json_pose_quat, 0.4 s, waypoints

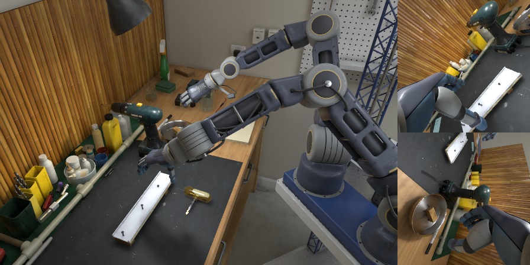R 455 -605 167, 13 -60 -79, 98 21 0, 41, tips 12 12 105, 18 66 105, 3 66 105, -11 66 102. L 701 -278 160, 8 -10 -99, -65 75 -12, 80, tips 13 8 104, 18 -85 106, 3 -86 105, -10 -86 102. Camera 866 375 787, -33 -74 -59, -91 42 -1
{"right": {"position": [0.455, -0.605, 0.167], "rotation": [0.253, 0.594, 0.736, -0.204], "gripper": 0.041, "thumb": [0.012, 0.012, 0.105], "index": [0.018, 0.066, 0.105], "middle": [0.003, 0.066, 0.105], "ring": [-0.011, 0.066, 0.102]}, "left": {"position": [0.701, -0.278, 0.160], "rotation": [0.020, -0.346, 0.936, -0.058], "gripper": 0.080, "thumb": [0.013, 0.008, 0.104], "index": [0.018, -0.085, 0.106], "middle": [0.003, -0.086, 0.105], "ring": [-0.010, -0.086, 0.102]}}

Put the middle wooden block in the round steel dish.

{"done": true}
